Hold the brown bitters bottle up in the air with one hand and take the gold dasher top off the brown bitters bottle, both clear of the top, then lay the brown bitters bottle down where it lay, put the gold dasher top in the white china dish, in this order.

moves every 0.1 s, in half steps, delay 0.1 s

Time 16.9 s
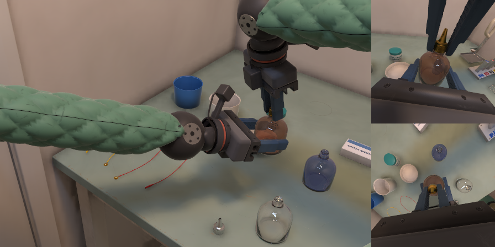C536 R546618423522597511545500411020e605533316 L549632425588526539540500408062e391573354

R501496498501398498500
R501496498501400498500
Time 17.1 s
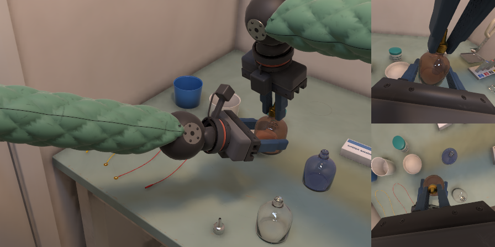C536 R546618423516597518574500433020e609541311 L549632425588526539540499409062e391573354

R501496498501400498500
R501496498501402498500
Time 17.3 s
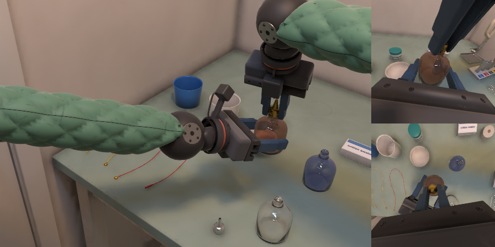C536 R546618423508597523593501464020e613552307 L549632425588526539541499409062e391573354

R501496498502406499500
R501496496501436498500
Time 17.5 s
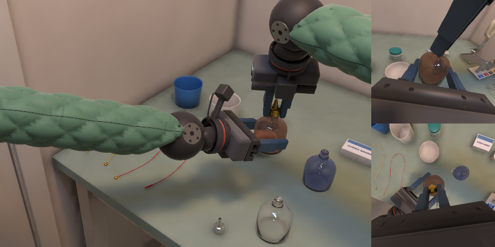C536 R546618423499597525600501500020e615563303 L549632425588526539541499409062e391573354

R501496496501474498500
R499496496501494498500
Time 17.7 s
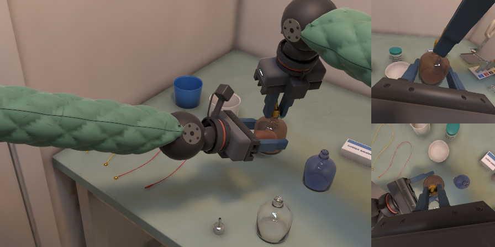C536 R546618423492597524596501527020e615569302 L549632425588526539541499409062e391573354

hold
hold
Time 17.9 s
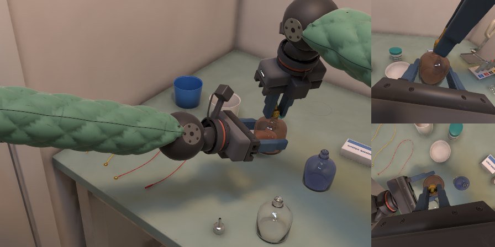C536 R546618423492597524596501529020e616569301 L548632425588526539541499409062e390573354

R501496496500500500500
hold
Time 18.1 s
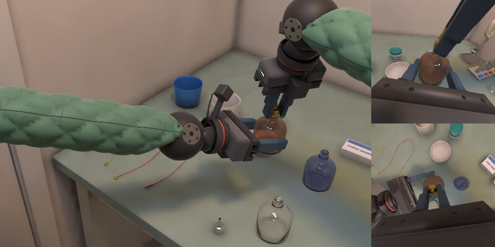C536 R546618423492597524596501529020e616569301 L548632425588526539541499409062e391573354

hold
hold
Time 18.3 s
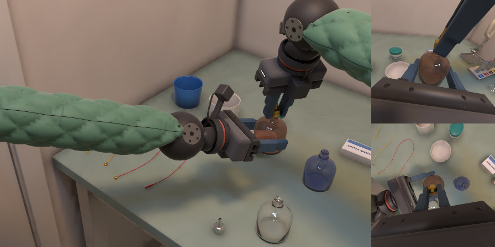C536 R546618423491597524595502530020e616570301 L548632425588526539541499409062e391573354

hold
hold
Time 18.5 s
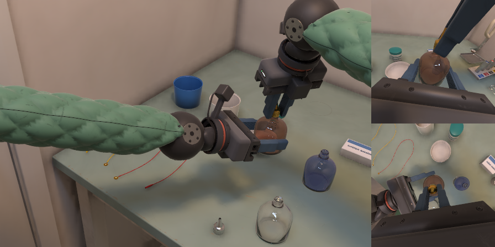C536 R546618423491597524595501530020e616570301 L548632425588526539541499409062e391573354

R501494496502502499510
hold
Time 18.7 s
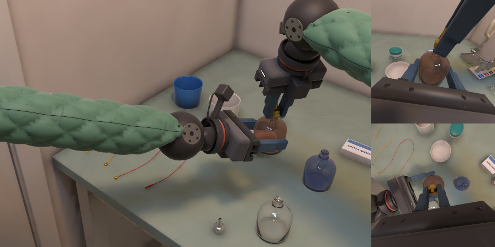C536 R546618423491597524595501530020e616570301 L548632425588526539541499409062e391573354

hold
R499496496499500498500
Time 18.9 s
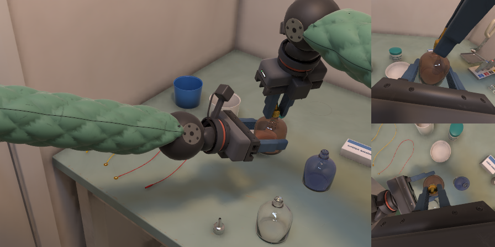C536 R546618423491597525596501530030e616571301 L548632425588526539541499409062e391573354

R496496495499516498500
R499496496499550498500
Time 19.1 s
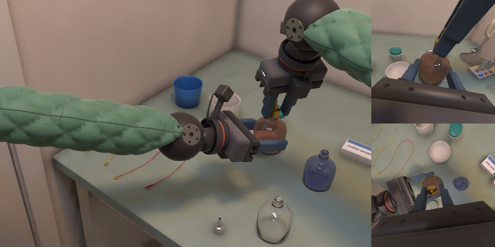C536 R546618423491597524596501530030e616570301 L548632425588526539541500409062e390573354

R501498496499576498500
R501496496501590498500
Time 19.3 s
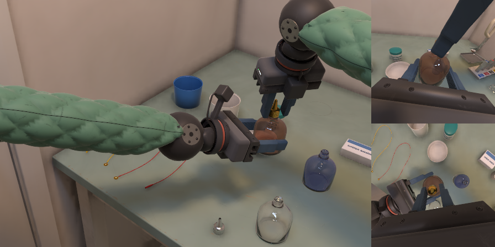C536 R546618424496597525599500514030e615566302 L548632425588526539541500409062e390572354

R500494494502596499500e471378544
R500494494500600500500
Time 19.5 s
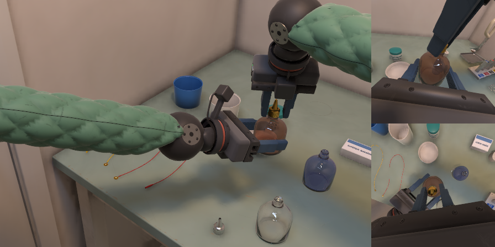C536 R546619424505597525598500482030e614555305 L548632425588526539540500409062e390572354

R501496496500598500500e455398559
R499496496500598500500
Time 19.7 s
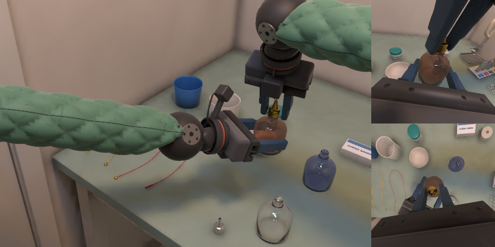C536 R546618423514597522585500447030e611543309 L548632424588526539540500409062e391572354

R501496496500598500500
R501494496500598500500
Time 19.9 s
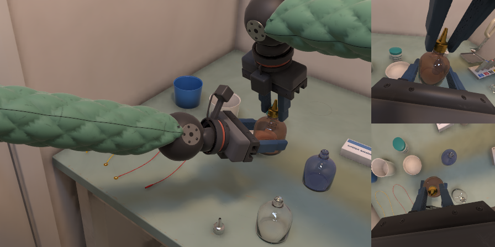C536 R546619423521597515560500420030e607535314 L548632425588526539540500409062e391573354

R498494494500598500500
R498496494500596500500
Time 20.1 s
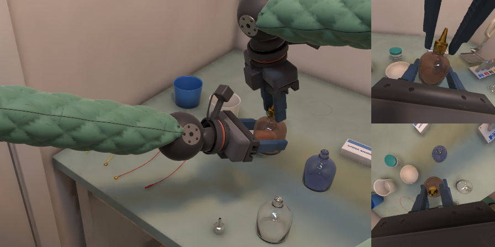C536 R546618423525597507528500404030e602528319 L548632425588526539541500409062e391572354

R498496494500596500500
R499494496500598500500
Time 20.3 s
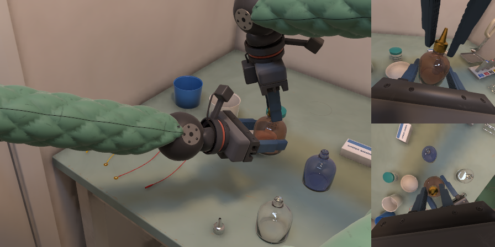C536 R546619423526597498493500400030e598524323 L548632425588526539541500409062e391572354

R499494496500600500500
R499496496500598500500e480502531
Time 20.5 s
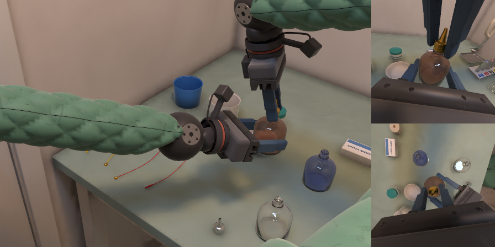C536 R546618423523597489458500409030e595521326 L548632425588526539541500409062e391572354

R499496496500600500500
R500496494500600500500
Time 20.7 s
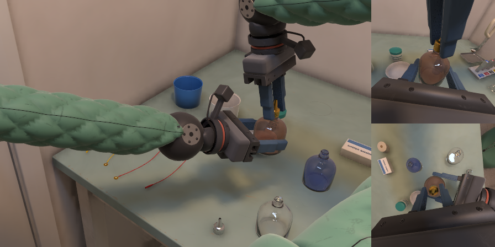C536 R546618423518597481429500430030e594521328 L548632425588526539541500409062e391572354

R498494494500598500500
R499494496500598500500
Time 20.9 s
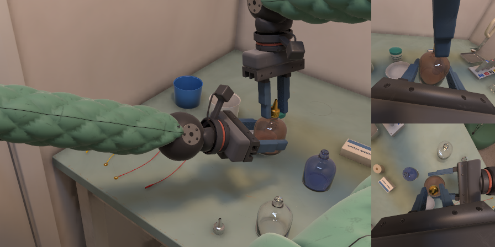C536 R546618423510597476408500461030e594522328 L548632425588526539541500409062e391572354

R497496497500596500500
R499496496500596500500
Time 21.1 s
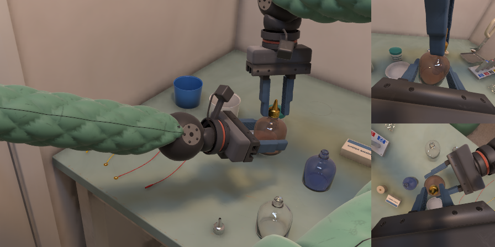C536 R546618423501597474400500496030e595522327 L548632425588526539541500409062e391572354

R499496496500600500500
R499494496500598500500
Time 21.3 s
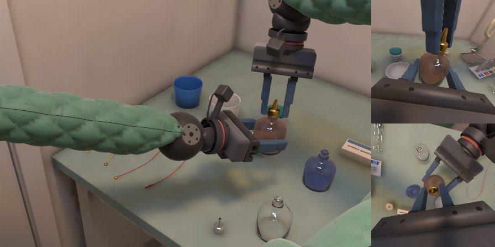C536 R546618423492597475405500532030e597523324 L548632425588526539540500409062e391572354

R499496496500600500500
R498496499500598500500
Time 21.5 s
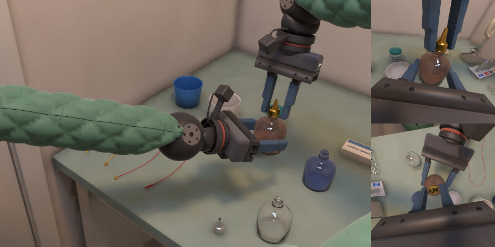C536 R546618423483597480422500563030e600525321 L548632425588526539540500409062e391572354

R498496499500596500500e511500480
R499494496499598498500
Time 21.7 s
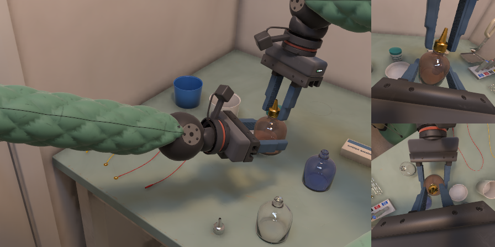C536 R546618423477597487449500586030e603526317 L548632424588526539540500409062e391572354

R499494496499590498469
R499494496500554500500
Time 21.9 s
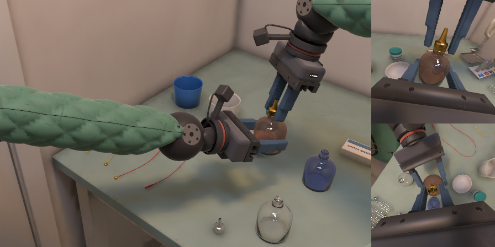C536 R546619423475597496484500599030e605525313 L548632425588526539540500409062e391572354

hold
hold
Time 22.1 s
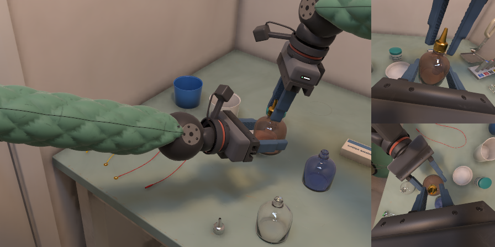C536 R546618423474597501506500600026e605523310 L548632424588526539540500409062e390572354

hold
R499496496
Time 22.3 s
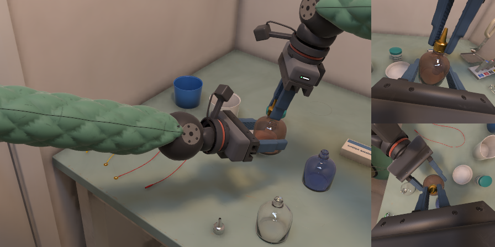C536 R546618423474597501508501600020e605523310 L548632425588526539541499409062e391572354

R498494494502490499500
R498494494502456499500
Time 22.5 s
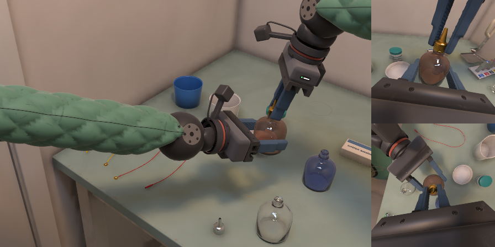C536 R546618423474597501508501600020e605523310 L548632425588526539541499409062e391572354

R499496496500420500500e484522546
R499498496500406500500
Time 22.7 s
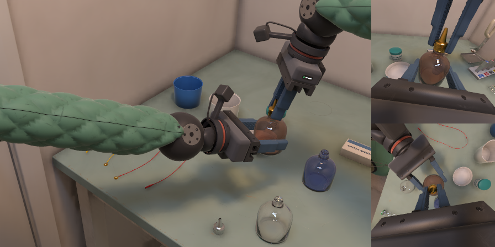C536 R546618423474597498494500600020e605525311 L548631424588526539541500409062e391572354

R499498496500404500500
R498496494500400500500
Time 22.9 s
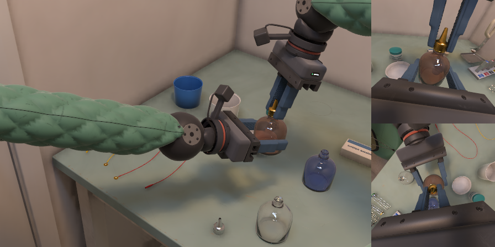C536 R546618423476597490461500592020e604526315 L548632425588526539541499409062e391572354

R498494494500400500500
R500494494499400498500
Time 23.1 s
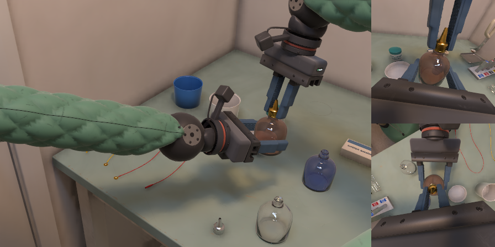C536 R546618423481597482431499572020e601526319 L548632425588526539541499409062e391572354

R502496493499402498500
R502498493499404498500
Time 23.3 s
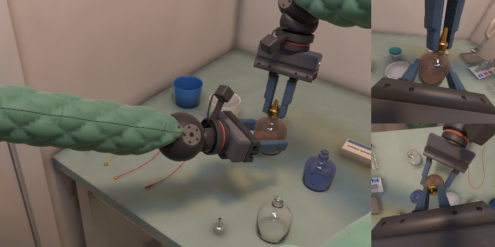C536 R546618423488597477409499541020e599525323 L548632424588526539541499409062e391572354

R503496495499400498500
R503496495499400496500
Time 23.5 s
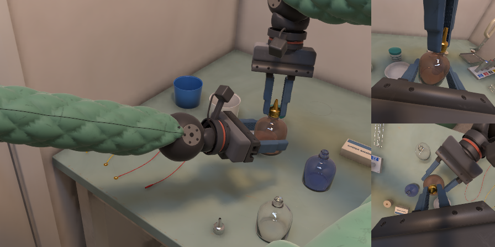C536 R546618423497597475400499508020e597524326 L548632424588526539540499409062e391573354

R503496495499402496500
R503496495499402498500
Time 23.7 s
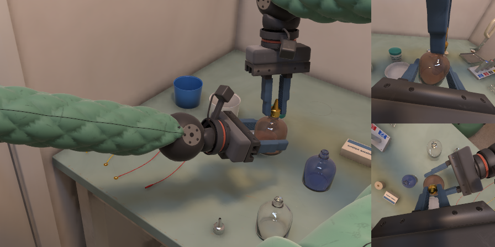C536 R546618423506597476404499471020e595523327 L549632424589525539540499409062e391573354

R503496497499402498500 L496494499501500502500
R505496496501402498500
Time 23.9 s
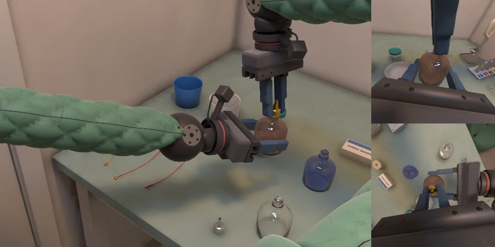C536 R546618423514597480420499439020e595523327 L549632424589525539540499408062e391573354

R503498497501402496500 L497496497
R503498497501402496500
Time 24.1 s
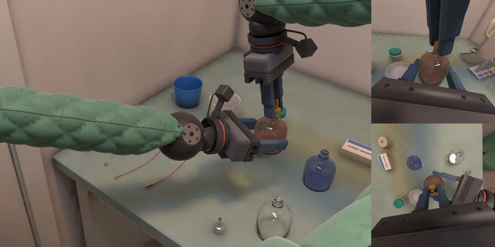C536 R546618423520597487448499415020e596523326 L549632425589526539540500408062e391573354

R503496497501402498500
R503496497501400498500
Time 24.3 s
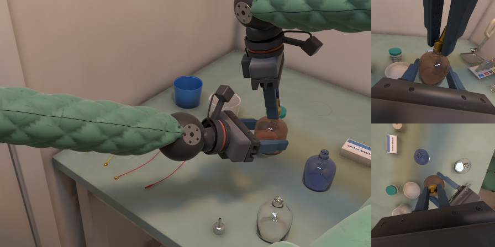C536 R546618423524597495481500402020e598525324 L549632425588526539540500408062e391573354

R503496497499400498500
R503496497499402498500
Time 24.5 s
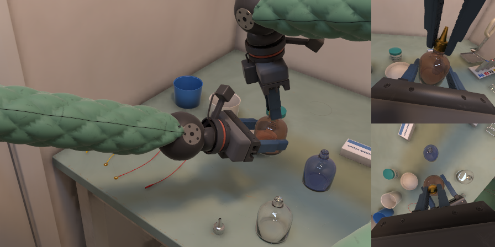C536 R546618423524597504517500401020e602528320 L549632425588526539540500408062e391573354

R502496499501402498500
R501496498501402498500e530562466
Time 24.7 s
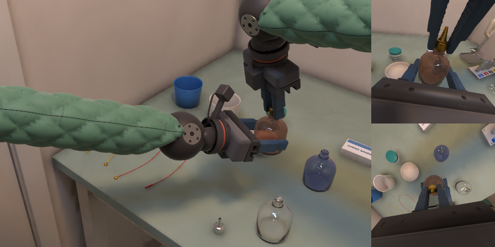C536 R546618423521597513551500414020e606534315 L549632425588526539540499408062e391573354

R501496498499404498500
R501496498499402498500
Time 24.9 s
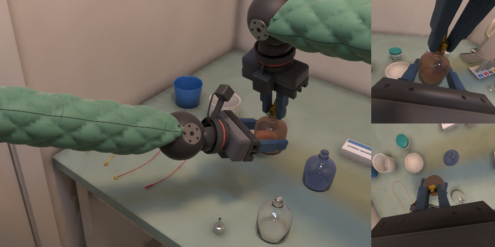C536 R546618423515597520578501438020e610542310 L549632425588526539540499409062e391573354

R501496496501400498500
R501496496501402498500
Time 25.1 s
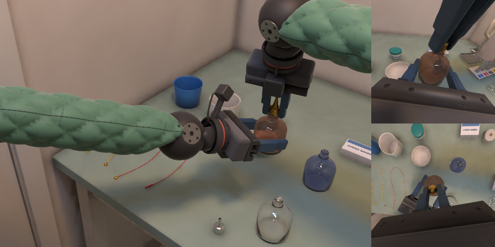C536 R546618423507597524595501469020e613552306 L548632425588526539540499409062e391573354

R499496496502410499500
R499490496500446500500 L498492494
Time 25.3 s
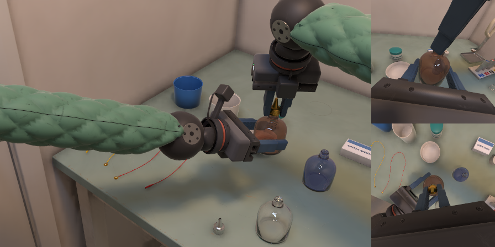C536 R546618423499597525600500505020e615563303 L548632425588527539541500409062e391572354

R499490496500480500500
R499490496
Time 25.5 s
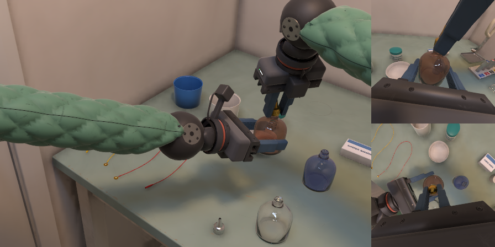C536 R546618423493597524596500528020e615568302 L548632425588527539541500409062e391572354

hold
hold
